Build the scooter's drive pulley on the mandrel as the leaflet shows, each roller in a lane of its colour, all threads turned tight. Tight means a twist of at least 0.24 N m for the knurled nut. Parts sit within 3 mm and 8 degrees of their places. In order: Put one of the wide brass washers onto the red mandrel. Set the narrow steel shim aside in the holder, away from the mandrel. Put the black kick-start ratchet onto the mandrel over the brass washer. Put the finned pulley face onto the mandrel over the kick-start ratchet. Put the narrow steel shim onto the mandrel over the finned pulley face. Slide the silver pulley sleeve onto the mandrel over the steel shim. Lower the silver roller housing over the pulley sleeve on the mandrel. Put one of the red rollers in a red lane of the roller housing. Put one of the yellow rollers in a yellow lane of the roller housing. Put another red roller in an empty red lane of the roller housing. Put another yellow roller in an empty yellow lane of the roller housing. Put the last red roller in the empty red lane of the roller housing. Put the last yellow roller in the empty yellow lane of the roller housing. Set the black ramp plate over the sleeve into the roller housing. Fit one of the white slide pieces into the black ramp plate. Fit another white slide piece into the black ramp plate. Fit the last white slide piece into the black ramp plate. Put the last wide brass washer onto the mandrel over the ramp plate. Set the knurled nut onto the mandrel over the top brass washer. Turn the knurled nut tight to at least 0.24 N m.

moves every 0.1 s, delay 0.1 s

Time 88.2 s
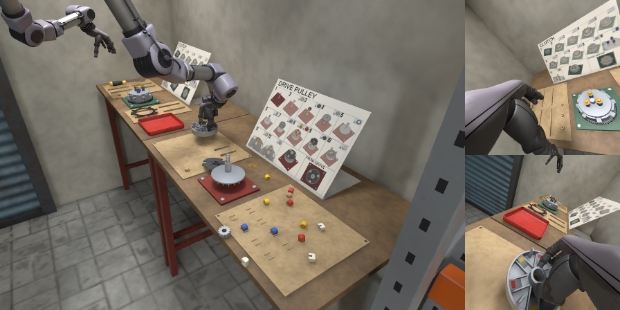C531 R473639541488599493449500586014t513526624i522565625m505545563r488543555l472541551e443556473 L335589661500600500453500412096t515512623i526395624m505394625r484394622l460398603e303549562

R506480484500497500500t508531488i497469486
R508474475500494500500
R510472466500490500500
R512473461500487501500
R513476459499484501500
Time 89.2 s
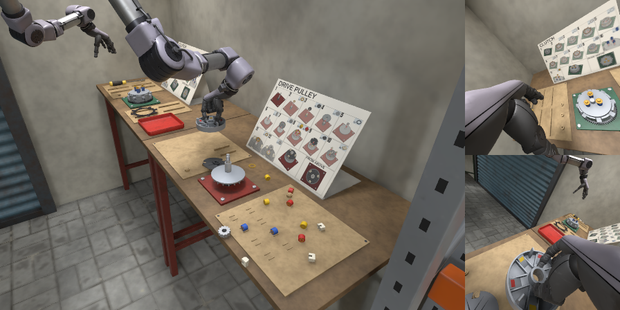C531 R483618506492599488419501559014t514526624i522565625m505545563r488543555l472541551e458546442 L335589661500600500453500412096t515512623i526395624m505394625r484394622l460398603e303549562

R514490454499484501500
R515491454499483500500
R514493453499483500500
R514493453499483500500
R514495453499483500500
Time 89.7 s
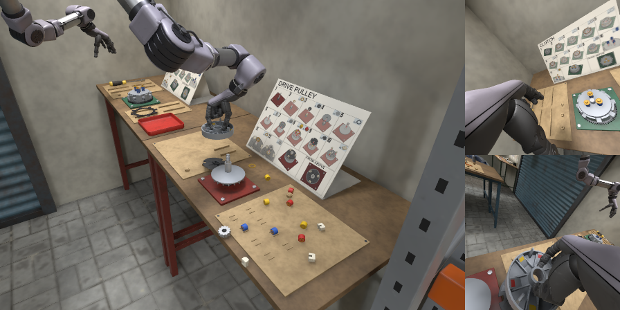C531 R489614482496599486406501533014t514526624i522565625m505545563r488543555l472541551e465536430 L335589661500600500453500412096t515512623i526395624m505394625r484394622l460398603e303549562

R514497454499485500500
R514499455499488500500
R513501458500492500500
R510504468500495500500
R506506481t508531488
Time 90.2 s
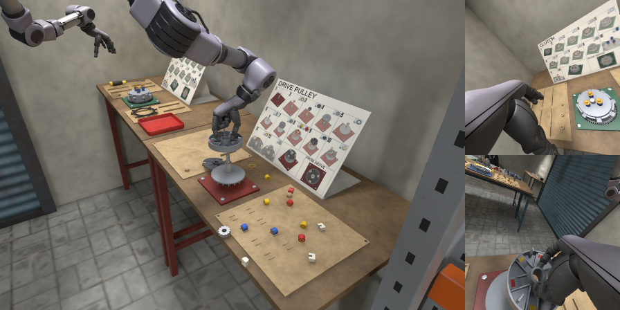C531 R496614459499599485401501511014t514526624i522565625m505545562r488543555l472541551e469527422 L335589661500600500453500412096t515512623i526395624m505394625r484394622l460398603e303549562

R502504494
R501501498499500500500
hold
hold
R500500501501497500500
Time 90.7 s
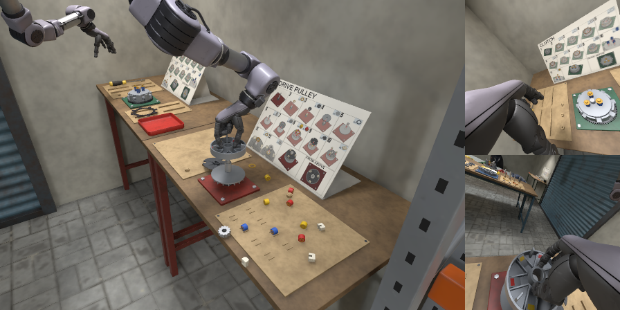C531 R497616456499599484401501510014t515526624i522565625m505545563r488543555l472541551e468528422 L335589661500600500453500412096t515512623i526395624m505394625r484394622l460398603e303549562

R500501501502494501500
R500507501502495501500
R500514501
R500518501
R500517500
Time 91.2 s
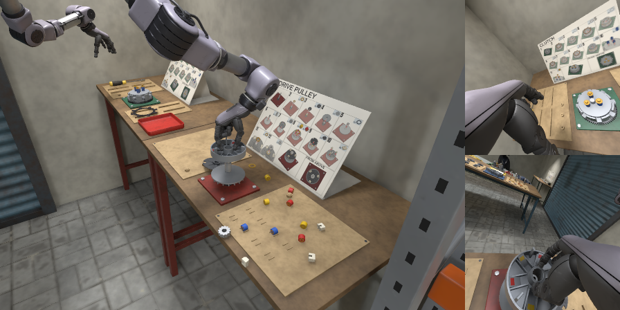C531 R497620456499599487400499505014t515526624i522565625m505545563r488543555l472541551e466533426 L335589661500600500453500412096t515512623i526395624m505394625r484394622l460398603e303549562

R501513500
R501510500
R501514500
R501518500
R500518501
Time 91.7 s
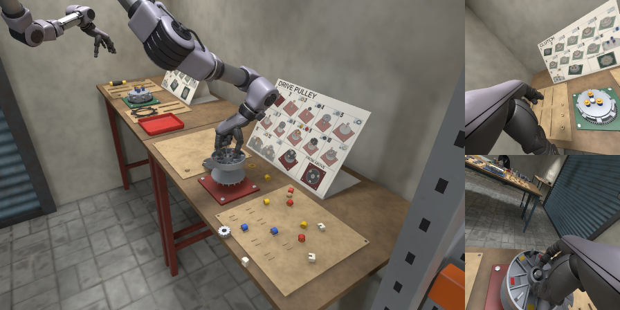C531 R497628456498599487400499505014t515526624i522565626m505545562r488543555l472541551e463540434 L335589661500600500453500412096t515512623i526395624m505394625r484394622l460398603e303549562

R500512500t504524492i498476490
R501507499t501508498i499491498
R501502500t500499500i500501500
hold
Rt500499500
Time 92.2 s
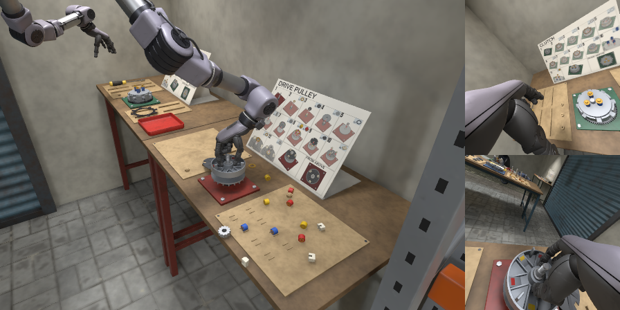C531 R497633456499599487400499505016t515525624i522567626m505545562r488543555l472541551e462542437 L335589661500600500453500412096t515512623i526395624m505394625r484394622l460398603e303549562

Rt500499500i500500499
Rt500497500i500502500
Rt500493500i500506500m500499503r500499503l500499502
Rt501491500i501508500m500498507r500499505l501498505
Rt500495500i500505500m500499508r500499505l501497506
Rt500499500m500499507r500499505l501498506
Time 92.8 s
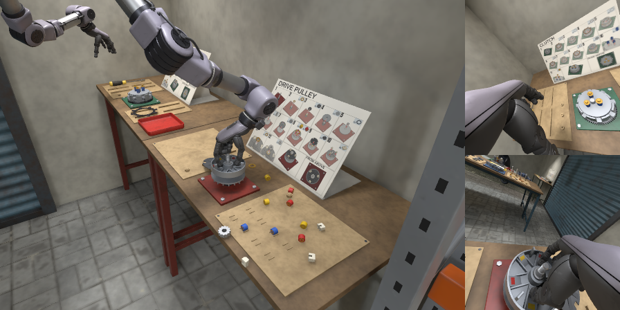C531 R497633456499599486400500505028t515516624i523575626m505543569r488542560l473538555e462542437 L335589661500600500453500412096t515512623i526395624m505394625r484394622l460398603e303549562

Ri500499500m500500505r500499505
Rt500502500r500499504l500500503
Rr500499503
Rm500500501r500499502
hold
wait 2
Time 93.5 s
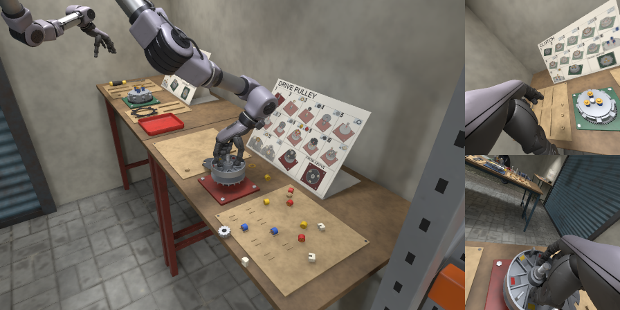C531 R497633456499599487400500505026t515518624i523575626m505543574r489540566l473537560e462542437 L335589661500600500453500412096t515512623i526395624m505394625r484394622l460398603e303549562

hold
R499500500
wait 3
R500492499
R500482499
R501469499
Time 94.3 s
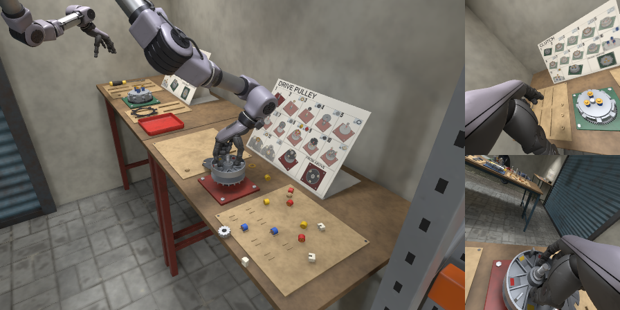C531 R497632456499599487400500505026t515518624i523574626m505543574r489540566l473537560e462541436 L335589661500600500453500412096t515512623i526395624m505394625r484394622l460398603e303549562

R501462500
R500465500
R499475500
R499488500
hold
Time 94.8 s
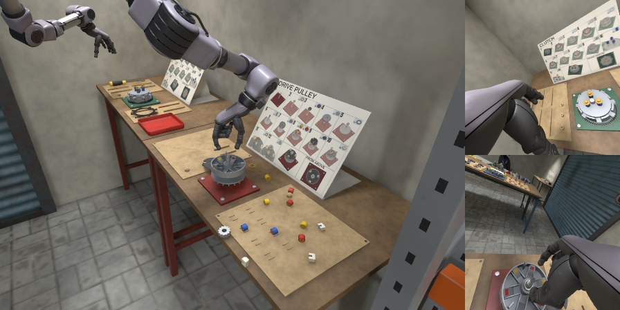C531 R497615456499599486400500504026t515518624i523574626m505543574r489540566l473537560e468527422 L335589661500600500453500412096t515512623i526395624m505394625r484394622l460398603e303549562

R500499500
hold
hold
B497497507
B491491520
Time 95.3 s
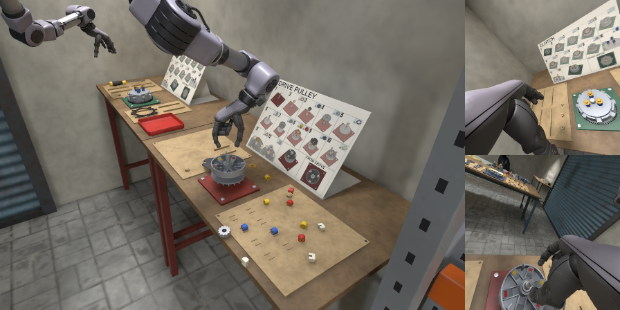C531 R497615457499599487400500504026t515518624i523574626m505543574r489540566l473537560e469527422 L334588661500600500453500412096t515512623i526395624m505394625r484394622l460398603e303549561

B484484535
B478477550
B473471561
B470466570
B468464575
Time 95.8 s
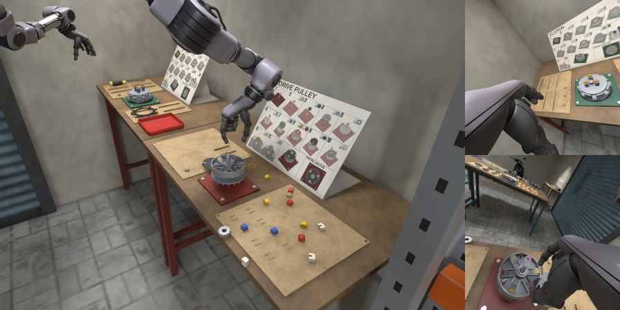C531 R505615466501599486401500486026t515518624i523574626m505543574r489540566l473537560e483527428 L307589638500600500470500405096t515512623i526395624m505394625r484394622l460398603e295549535

B467463578
B467464577
B469465573
B471468567
B475473557
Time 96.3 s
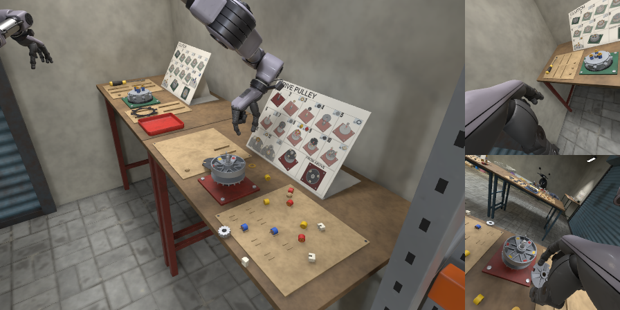C531 R513615482505599487407499462026t515518624i523574626m505543574r489540566l473537560e499527438 L279589600500600500494500400096t515512623i526395624m505394625r484394622l460398603e292549501

B480480545
B486486532
B493493517
hold
hold
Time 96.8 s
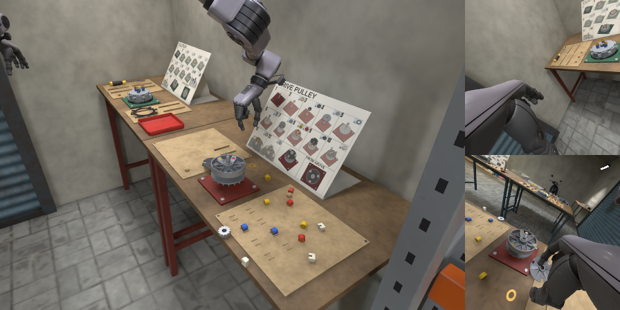C531 R515615490506599488413500451026t515518624i523574626m505543574r489540566l473537560e509527446 L269589579500600500506500400096t515512623i526395624m505394625r484394622l460398603e294549478

hold
hold
hold
R500500499499501499500t500499500
R503501496496506495500t500503500i500496500
R506502491492513490500t500504500i500495500
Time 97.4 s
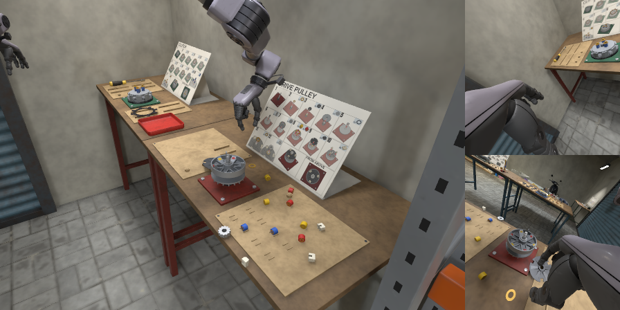C531 R515615490507599487412500452026t515518624i523574626m505543574r489540566l473537560e509527446 L269589579500600500506500400096t515512623i526395624m505394625r484394622l460398603e294549478

R510504484487523483500
R513506478483532476500t500504500i500495500
R513507475481537472500t500503500
R511507476481538471500t500503500
R510507477483539471500t500503500
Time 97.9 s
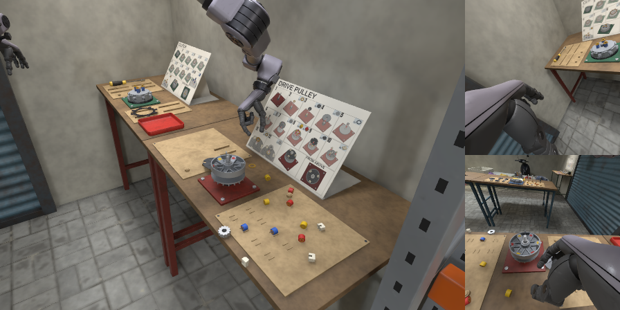C531 R521617479526584452404527496017t515524624i522567626m505543574r489540566l473537560e508528443 L269589579500600500506500400096t515512623i526395624m505394625r484394622l460398603e294549478

R508507477484540470500t500504499i500494498r500500499
R507508478485539470500t499500500i500499500r500499500
R506508480486539470500t500501500i500499500
R505509481488539470500t500507499i499495499m500500499r500500499l500500499
R505510482490539469500t500500501i500502500m500501500r500501500l500501500
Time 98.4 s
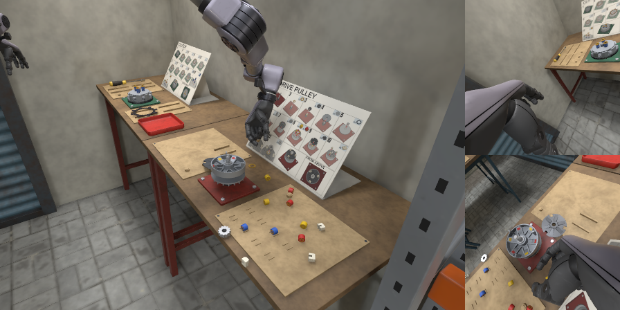C531 R524620466514552416445575537013t515526624i522565625m505543574r489539566l473537560e505531439 L269589579500600500506500400096t515512623i526395624m505394625r484394622l460398603e294549478

R505511484491539468500t500499501l500501500
R506512484492539468500t500497501m500500501r500500501l500500501
R507513485494539468500t500499500
R507514485495540466500l500499500
R509514486497539466500
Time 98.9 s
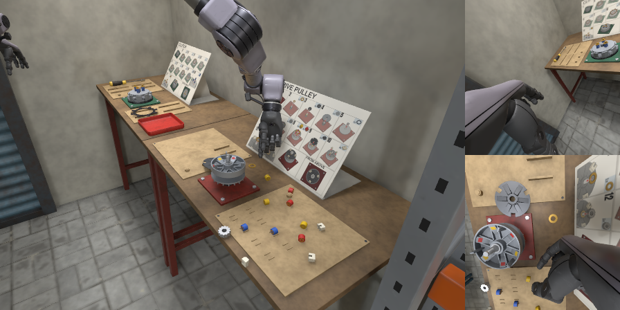C531 R526625457477541412523591536013t515527625i522566625m505543574r489540566l473538560e502533434 L269589579500600500506500400096t515512623i526395624m505394625r484394622l460398603e294549478

R510515487499538466500
R513515487500538465500
R515515487502537465500
R516514486503537464500
R518512487505536464500
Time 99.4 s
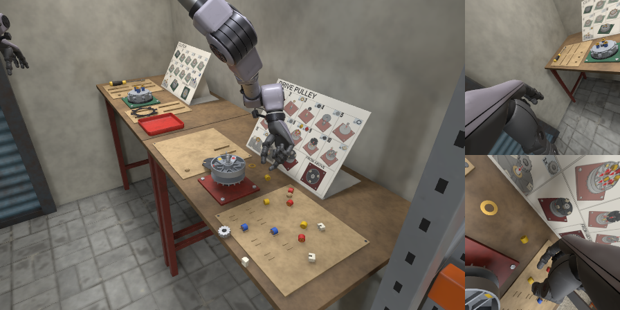C531 R531634451454562436583556496013t515527624i522566625m505543574r489540566l473537560e499535430 L269589579500600500506500400096t515512623i526395624m505394625r484394622l460398603e294549478

R519511487507536464500
R521510486509536463500
R521508485511534464500
R521507485512532465500
R517505487510525471500
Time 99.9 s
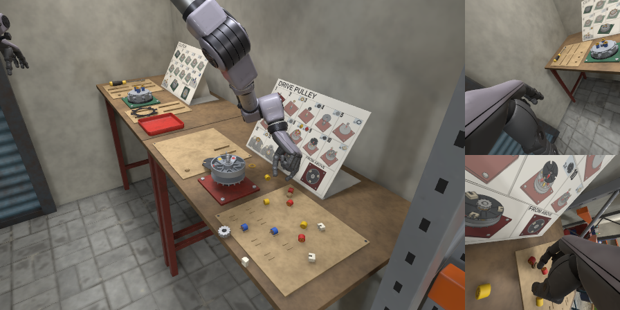C531 R543640445476593472583504444013t515527624i522566625m505543574r489540566l473537560e495537425 L269589579500600500506500400096t515512623i526395624m505394625r484394622l460398603e294549478

R511503492507517480500
R506501497504509490500
R502501499
hold
hold
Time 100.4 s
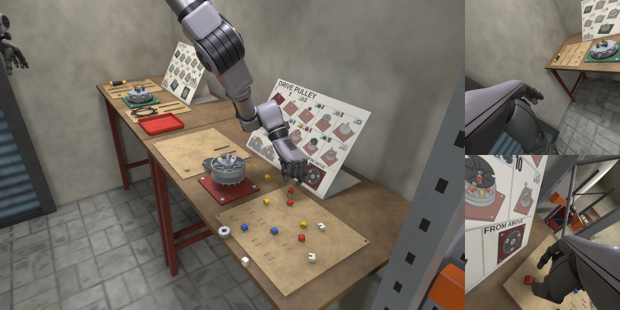C531 R547641442494598483568492427013t515527624i522566625m505543574r489540566l473537560e493539425 L269589579500600500506500400096t515512623i526395624m505394625r484394622l460398603e294549478

hold
hold
R501506500500500499500
R501512500
R500514500
R500513500
